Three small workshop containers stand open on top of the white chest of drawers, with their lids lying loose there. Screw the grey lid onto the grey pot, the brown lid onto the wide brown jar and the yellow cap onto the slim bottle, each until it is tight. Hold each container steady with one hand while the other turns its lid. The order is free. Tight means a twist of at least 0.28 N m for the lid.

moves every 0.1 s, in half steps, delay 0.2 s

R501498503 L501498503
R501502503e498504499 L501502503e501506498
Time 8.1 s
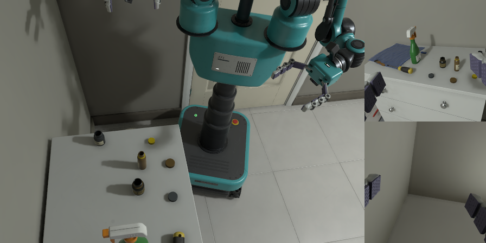C553 R472628441512507401599495512116e546568525 L581657395416513447446491584116e621570476

R501516503e498518499 L501516503e501520498
R501534503e496534500 L501534503e500538496
R501552503e490546497 L499552502e503552488
R499560502e484550497 L499560502e503560484
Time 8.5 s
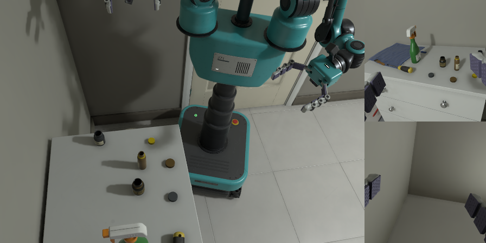C553 R472630441512507401599495512116e546568525 L581659395416514447446491584116e621571476

R499560502e487552496 L499560502e504560487
R499556502e492554498 L501556503e501558494
R501548503e505556503 L501546503e499552506
R502534505e516554503 L501532503e495542520
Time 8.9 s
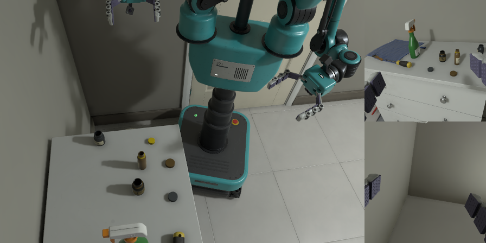C553 R472640441512507401599495512116e544576525 L581669395416513447446491584116e622580473

hold
hold
R499498502
hold
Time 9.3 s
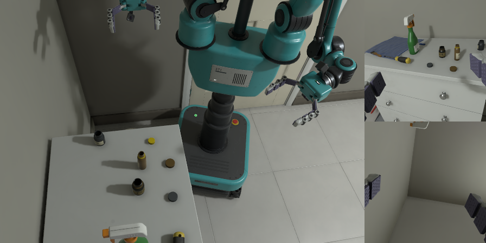C553 R472646441512507401599495512116e546585525 L581675395416514448446491584116e621587476

hold
R501498503
hold
R502502501502498501500 L493500501500502500500
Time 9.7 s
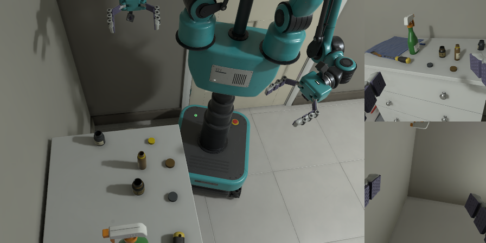C553 R472646441512507401599495512116e546585525 L581675395416514447446491584116e621588476

R503508495506496501494 L481506497501506498493
R506518487513490504500 L460514491500514496500
R508528479522486506489 L438520485500520496487
R511540472529482510500 L414528480499526493500
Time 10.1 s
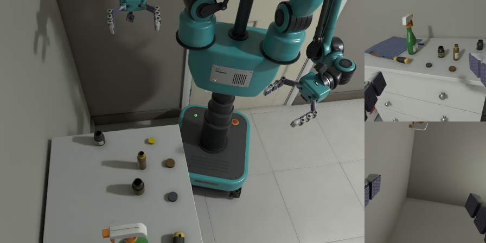C553 R472647440514509401599495513112e546585525 L579676395415514449448491585109e621588475

R511548468533478510494 L396534476500532491493
R515554465537474511500 L386538473501534489500
R513554464538472514495 L380540472501536489493
R515554465537472516500 L378542471499534488500
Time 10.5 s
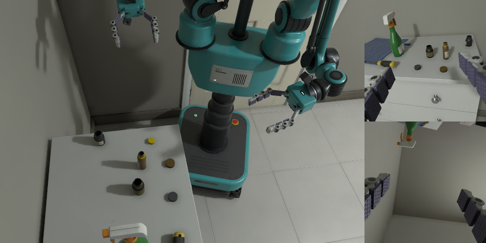C553 R474653436521523405598497521098e542584526 L567680392410517460458492591093e618591467

R515554465537472516495 L380542472498532490493
R515552465536472518500 L381542470498530490500
R515552465537472520495 L381542470498530490493
R515552465536470522500 L381540470496530489500
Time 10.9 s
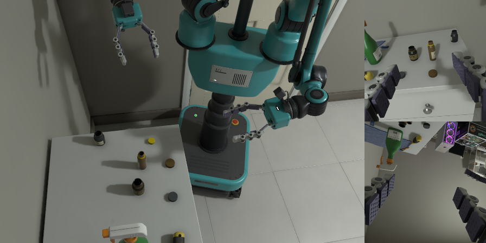C553 R476663429534547419592498538087e534583524 L545688386405523480479495598079e611597457

R515552465534470521495 L381540470496528489494
R515552465533470523500 L381540470496526489500
R514554467533470523494 L381542470496526489493
R515552465532470525500 L383542471496524489500
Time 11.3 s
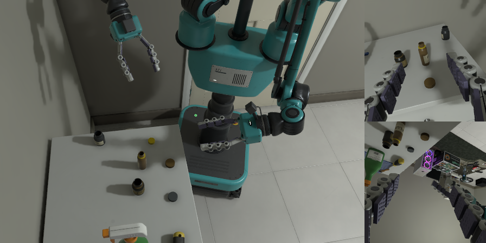C553 R479673422540566437585500553076e526582521 L525695381404529496495497600064e601604448

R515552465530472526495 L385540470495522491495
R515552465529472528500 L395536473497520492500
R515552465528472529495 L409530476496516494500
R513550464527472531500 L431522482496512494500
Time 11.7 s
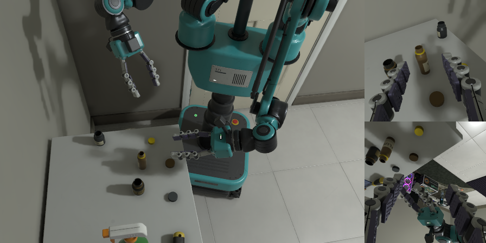C553 R481682416539581457574500567064e519583513 L505703376406534509509499600051e591614441

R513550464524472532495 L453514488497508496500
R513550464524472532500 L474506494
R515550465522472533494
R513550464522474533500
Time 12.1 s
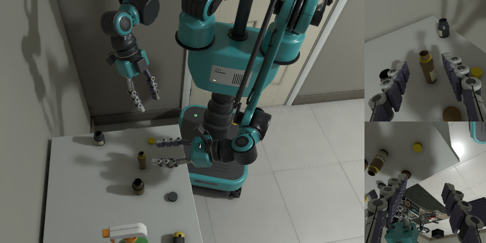C553 R482691410529593476563500578054e515584504 L493707373409537516517500599051e584622437

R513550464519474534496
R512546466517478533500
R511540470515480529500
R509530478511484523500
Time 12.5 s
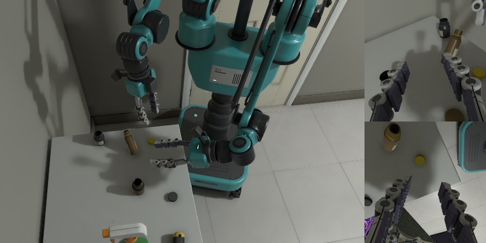C553 R484700404514599492550500587043e513587494 L492707372409537516517500599051e583623437

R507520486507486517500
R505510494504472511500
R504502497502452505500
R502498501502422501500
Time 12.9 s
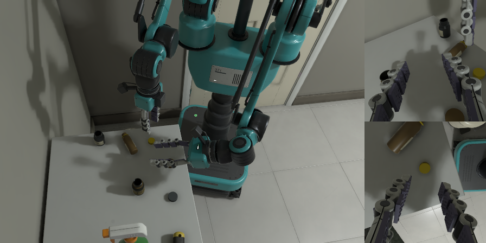C553 R485706400501600499541500591043e513590486 L492707372409537516517500599051e583623437

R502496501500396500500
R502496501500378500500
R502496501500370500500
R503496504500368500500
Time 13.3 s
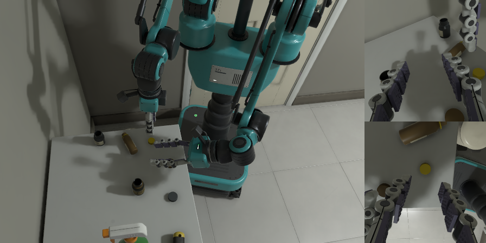C553 R485706399500600500497500600043e513591484 L492707372409537516517500599051e583623437

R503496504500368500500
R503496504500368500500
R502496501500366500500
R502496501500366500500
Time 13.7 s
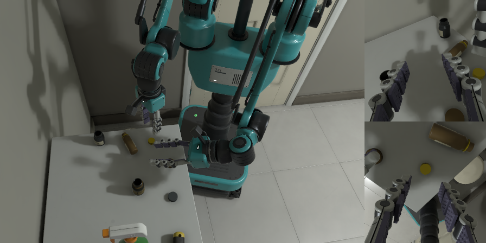C553 R485706400500600500429500571043e513591484 L492707372409537516517500599051e583623437

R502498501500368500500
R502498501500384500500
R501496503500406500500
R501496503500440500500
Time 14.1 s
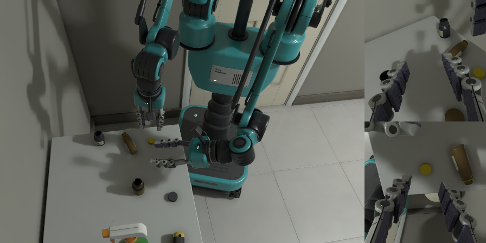C553 R485706399500600500400500503043e513591484 L492707372409537516517500599051e583623437

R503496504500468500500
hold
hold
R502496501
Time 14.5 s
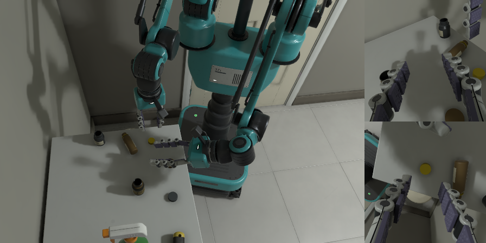C553 R485706400500600500405500469043e513591484 L492707372409537516517500599051e583623437

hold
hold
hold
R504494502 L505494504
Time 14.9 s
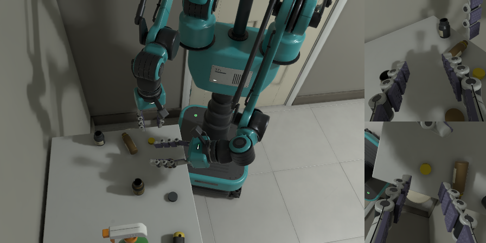C553 R485706399500600500405500468043e513591484 L492707372409537516517500599051e583623437

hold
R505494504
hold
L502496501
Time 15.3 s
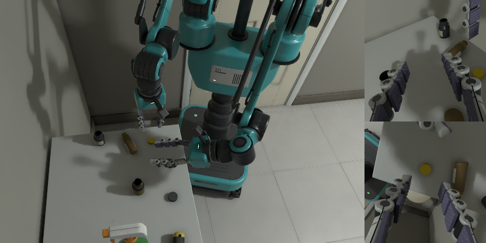C553 R485706399500600500405500469043e513591484 L493707373409537516517500599051e583622437

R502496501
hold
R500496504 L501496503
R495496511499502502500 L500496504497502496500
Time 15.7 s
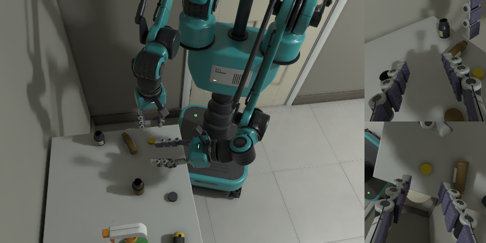C553 R485706400500600500405500469043e514591485 L493707373409537516517500599051e583622437

R486494524499506502500 L496496509495506491500
R471492541498510499500 L490496515493508483500
R457490559498516499500 L483496521490512475497
R444488577500520500500 L476496526486516469500
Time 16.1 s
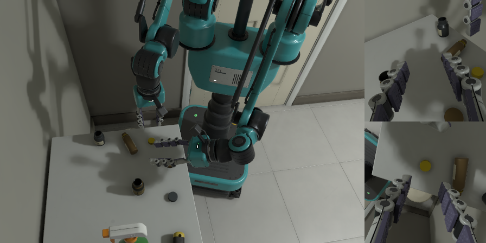C553 R484706402500600500405500470043e514590486 L492707373410540517519501598051e583622438

R437488587500522500500 L472496529486518464500
R432488594500524500500 L472496531483520463500
R432488594500526500500 L474496530483520463500
R432488594502528501500 L474494530481522462500
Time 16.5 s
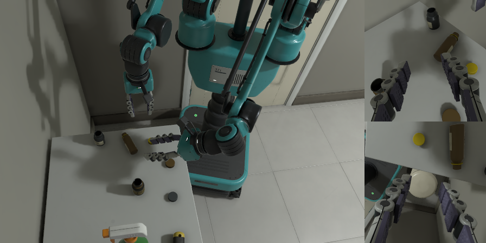C553 R474704414500600499402500481043e513588493 L488707377420557521528504596048e581618442

R432488594502528501500 L474494530481522462500
R432488594502528501500 L474494530481522462500
R429486594502530501500 L474496530480522463500
R431486595501530503500 L472496529480522463500
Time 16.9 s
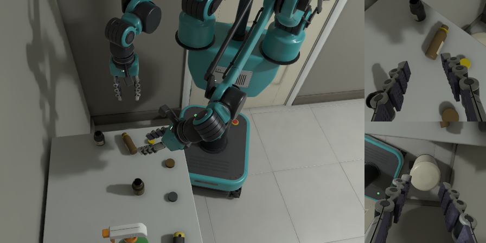C553 R463703429501600499400501497043e512585501 L483707382438575523541506591048e576616447

R431486595501530503500 L474500530477524464500
R432488594501530503500 L475504528477524464500
R434488590502530501500 L475508528477522466500
R440488582502528501500 L476510526475522465500
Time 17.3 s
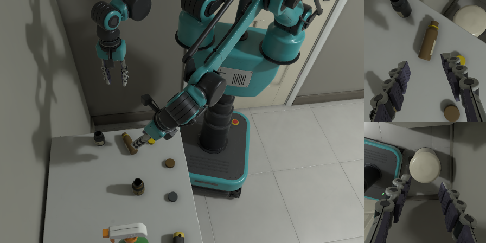C553 R451701445500600499401501514043e513584507 L479707386458588520554506584048e570616451

R450490571502524501500 L476512526475522465500
R465492554502518501500 L477514524474522467500
R478492536502512501500 L477516524474522467500
R489494519 L477516524471522468500
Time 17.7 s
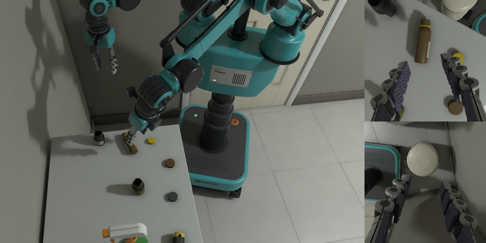C553 R441700458501600499404501529043e513584510 L474709391479597511565506575048e563619455

L477516524471520468500
L476514526470520470500
L476514526470520470500
L476514526469520472500
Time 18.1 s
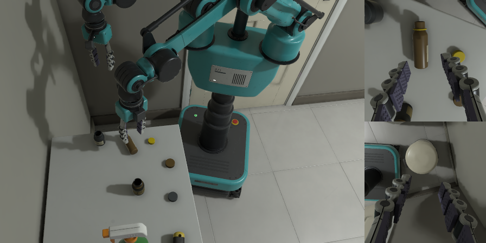C553 R439700461500600500405500533043e512584511 L470713394497600497575504566048e555623459

L477514524469518473500
L479512521471516477500
L482510518475514479500
L488506514481510484500
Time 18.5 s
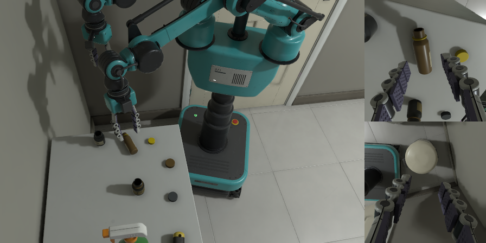C553 R438700461500600500405500533043e512584511 L466716398512597479582502557048e548627464

L493504510487506489500
hold
hold
hold
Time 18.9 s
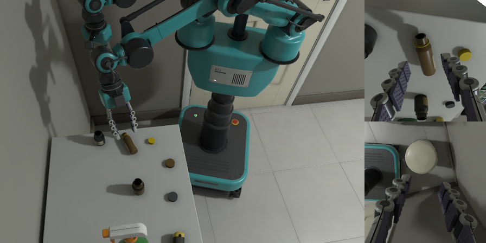C553 R438700461500600500405500533043e512584511 L463717400519593468586500552048e543631468

L505504498
L507514495
L510528489499502502500
L512538486
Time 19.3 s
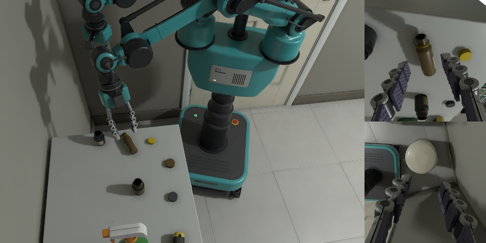C553 R439700461500600500405500533043e512584511 L463718400520593468586500552048e543632468

L512540486
L511536487500500500495
L509526491
L507518495
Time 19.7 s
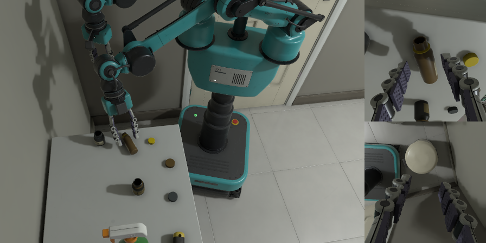C553 R439700461500600500405500533043e512584511 L465725397519593467586501551048e542634467

L505510498
L504502500
hold
L504498502500500500460
